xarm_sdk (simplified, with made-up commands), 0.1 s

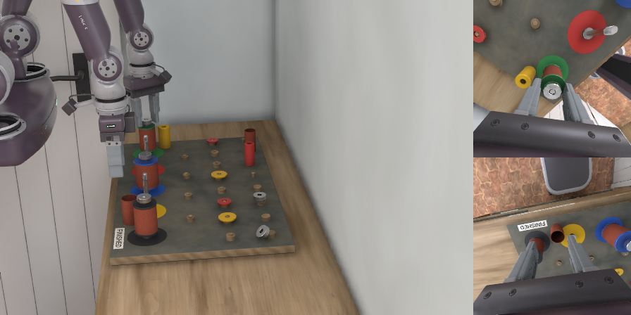R 300 -172 162, 0 0 -100, 0 100 0, 52. L 353 227 118, 1 0 -100, -86 -50 -1, 39. Base. Camera 428 -1650 798, 8 92 -39, 100 -10 -2
right.set_servo_cartesian([299.9, -171.9, 161.7, -179.9, 0.1, -179.9])
right.set_gripper_position(469)
left.set_servo_cartesian([353.2, 227.4, 117.8, -179.7, -0.2, -59.8])
left.set_gripper_position(356)
base.move(0.0, 0.0, 0.0)

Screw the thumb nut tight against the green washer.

right.set_servo_cartesian([299.8, -171.8, 161.8, -179.9, 0.1, -179.9])
left.set_servo_cartesian([353.3, 227.1, 118.0, -179.7, -0.2, -31.8])
base.move(-0.1, -0.1, 0.0)
